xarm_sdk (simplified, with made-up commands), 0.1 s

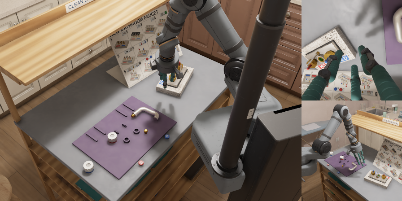R 541 121 139, 29 -13 -95, -81 48 -32, 40. Base. Camera -472 540 1072, 68 -23 -70, -32 -95 0
arm.set_servo_cartesian([541.1, 120.6, 138.7, -161.3, 2.0, -120.1])
arm.set_gripper_position(267)
base.move(0.0, 0.0, 0.0)

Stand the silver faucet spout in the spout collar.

arm.set_servo_cartesian([528.8, 140.5, 135.7, -165.6, -3.6, -100.5])
